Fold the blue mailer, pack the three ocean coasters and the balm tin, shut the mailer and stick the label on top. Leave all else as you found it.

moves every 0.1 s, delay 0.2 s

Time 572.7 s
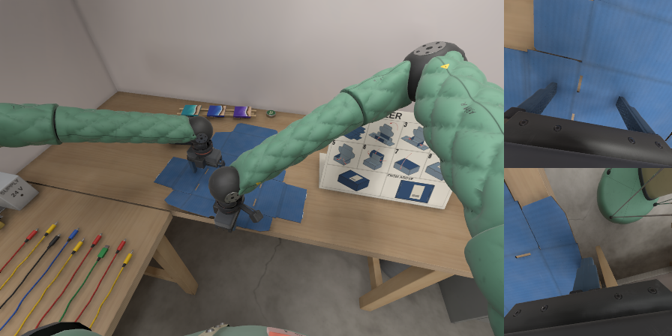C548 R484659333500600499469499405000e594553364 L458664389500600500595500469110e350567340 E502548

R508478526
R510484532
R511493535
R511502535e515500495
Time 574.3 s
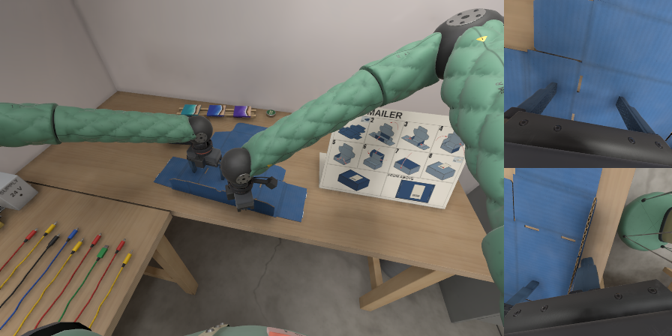C548 R493654344504599511531509405000e598537362 L458664389500600500595500469110e350567340 E502548

R513506482507469498500
R515507487508469499500
R517508490509469499500e504491498
R518508493509471499500e517503496
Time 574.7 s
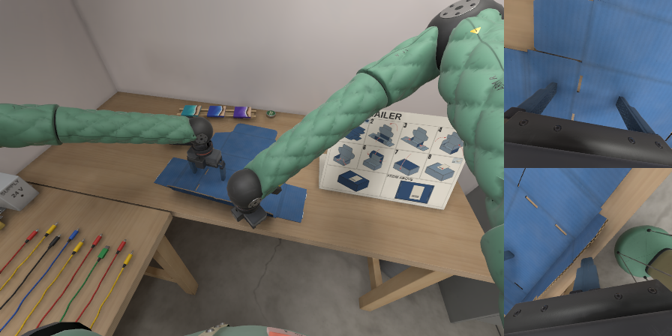C548 R498657336499597522571517431000e597534362 L458665389500600500595500469110e350567340 E502548

R520507498509470499500e542523490
R523506506509473500500e559534482
R524503516506484500500e562532477
R521501524e553525477
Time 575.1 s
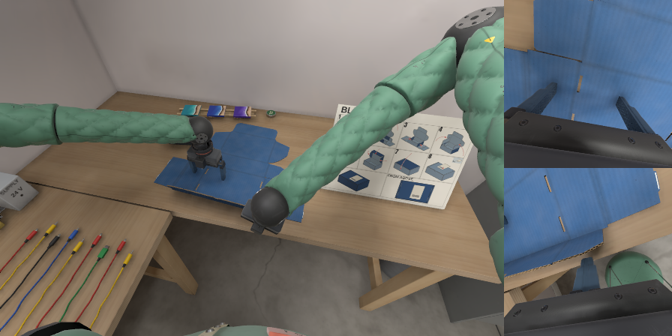C548 R505659335489594532592522466000e605538360 L458664389500600500595500469110e350567340 E502548

R513500530e533510484
R504500533
R494499533
R486499531
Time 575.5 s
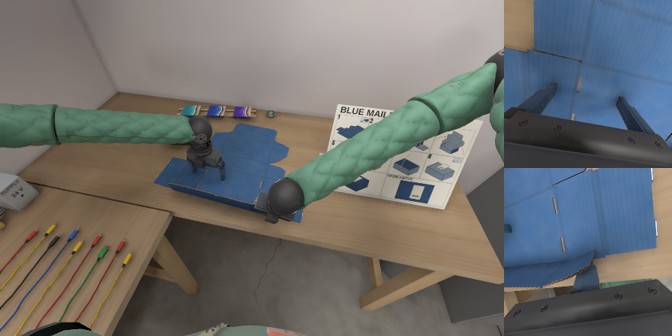C548 R512660348486593534594523476000e626546351 L457664390500600500595500469110e349567340 E502548

R478499524
R472499518e472500514
R469499509e468502515
R469499501e469504514
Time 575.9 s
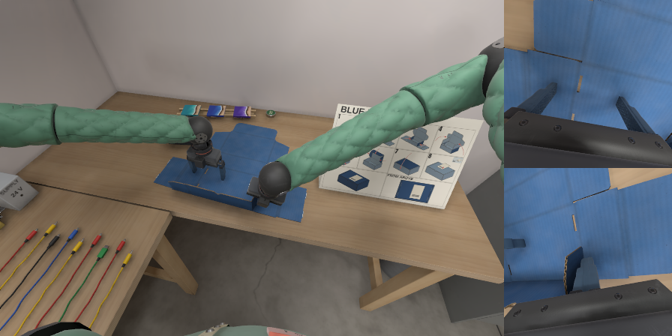C548 R503659359486593533594523475000e618545355 L458664389500600500595500469110e349567340 E502548

R474499494
R483500492
R503499499
R522498508
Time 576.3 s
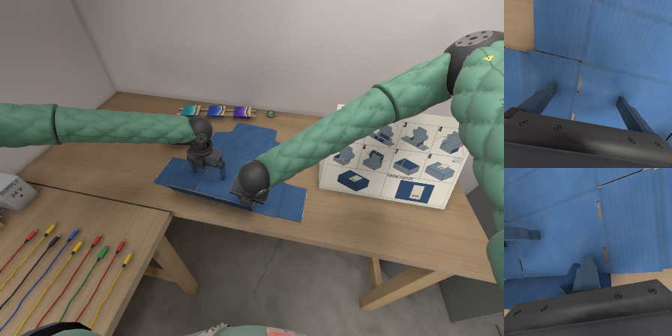C548 R493660358487593534594522475000e609546359 L458664389500600500595500469110e350567340 E502548

R538498511496500499500e531485486
R546498510491501497500
R548497515488502495500
R547498521486502494500e537497480
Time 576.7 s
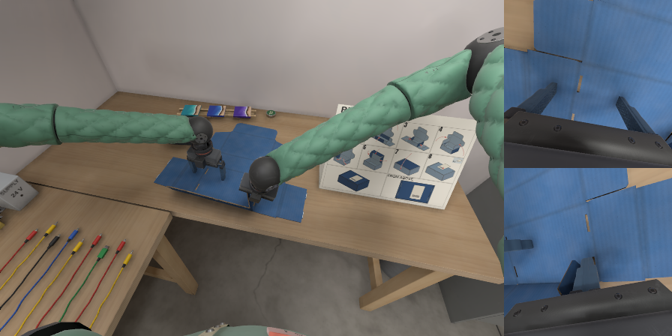C548 R504660361488595530594520474000e615544356 L458664389500600500595500469110e350567340 E502548

R543498529487501495500e532504482
R541501534488501496500
R536501537490501496500
R533505534491500496500
